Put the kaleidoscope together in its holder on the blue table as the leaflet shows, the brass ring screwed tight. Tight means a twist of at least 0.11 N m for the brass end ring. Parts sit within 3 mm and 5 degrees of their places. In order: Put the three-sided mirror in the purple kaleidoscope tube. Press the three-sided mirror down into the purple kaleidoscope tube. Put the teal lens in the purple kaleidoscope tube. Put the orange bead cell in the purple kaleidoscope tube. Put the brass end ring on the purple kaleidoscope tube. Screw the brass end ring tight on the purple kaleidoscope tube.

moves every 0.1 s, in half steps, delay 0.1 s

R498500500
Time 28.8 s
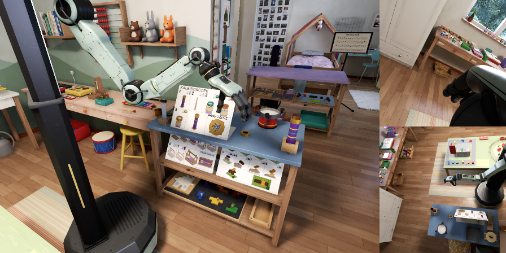C528 R546589442513599501573491432115t519487648i527625649m505626650r484626645e438576476

R498502500
R498502502i501500500m501500500r500488501
Ri502500500m502500500r500451492
Ri503500500m502500500r502430465
Rm502500500r503441438
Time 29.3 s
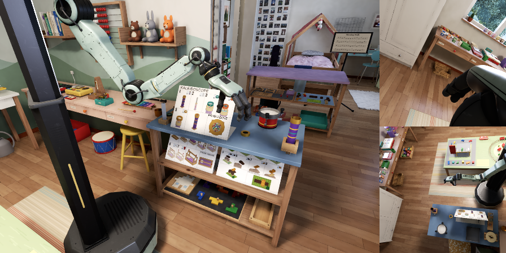C528 R546589442513599501573491432115t519487648i529625649m507626650r483592643e438576476

Rr504472445
hold
R497500495r500500491
hold
B500500498
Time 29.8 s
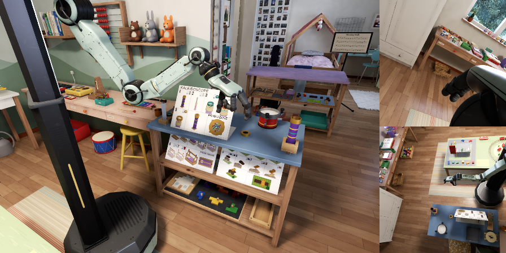C528 R545589442513599501573491432115t519487647i530625649m508626650r487548580e438576476

B500500493
B500500487
B500500480
B500500474
B500500468
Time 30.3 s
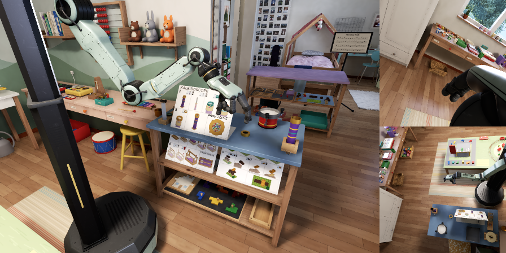C528 R544589434513599500570491429115t519487647i530625649m508626650r487548580e438576474

R497502497 B500500462
B500500455
R500502498 B499500448
B499500444
B501500442
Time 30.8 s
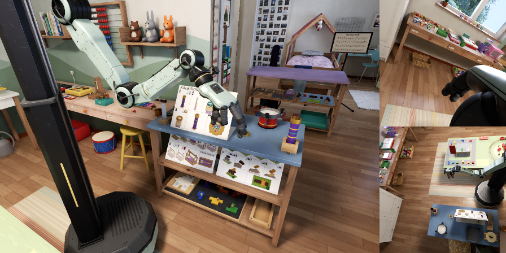C528 R532588406513599498558490419115t519487647i530625649m508626650r487548580e436576463

B501500440
R500504500 B501500438
B501500436
B501500433
B500500432
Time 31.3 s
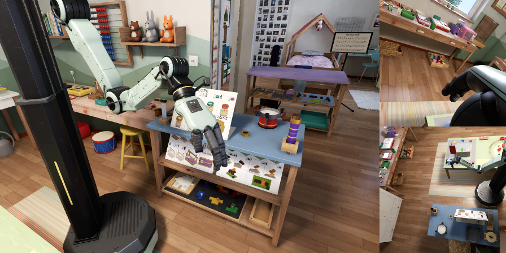C528 R511589368512599495537491407115t519487647i530625649m508626650r487548580e431576447

B500500432
B500500432
B500500433
B500500435
B500500437
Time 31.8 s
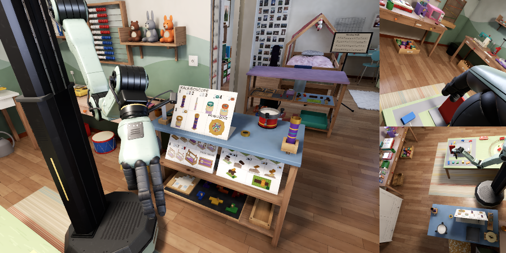C528 R478589334510599492512491401115t519487647i530625649m508626650r487548580e421576431

B500500439
B500500443
R500502500 B500500447
B500500452
B500500456
